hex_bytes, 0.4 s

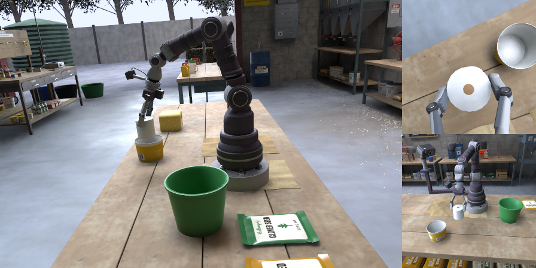R -194 243 917, -34 94 7, 18 -1 98, 55. Camera 426, -2 31 95, 100 7 0

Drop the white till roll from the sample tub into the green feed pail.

6414046EA9157E552A7CD
